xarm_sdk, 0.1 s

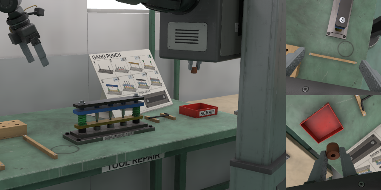R 365 -459 1073, 21 -15 -97, 61 79 1, 25. L 561 231 1145, -13 -38 -91, -95 32 0, 110. Base. Camera -501 1135 1293, 57 -80 -19, -81 -58 1
right.set_servo_cartesian([365.3, -458.5, 1073.2, 179.5, 14.8, 141.9])
right.set_gripper_position(192)
left.set_servo_cartesian([561.0, 230.8, 1144.7, 180.0, -24.0, -108.5])
left.set_gripper_position(850)
base.move(0.0, 0.0, 0.0)

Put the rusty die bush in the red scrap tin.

right.set_servo_cartesian([356.4, -473.5, 1030.0, 179.7, 15.4, 140.8])
right.set_gripper_position(0)
left.set_servo_cartesian([562.0, 232.1, 1143.6, 179.9, -24.0, -108.5])
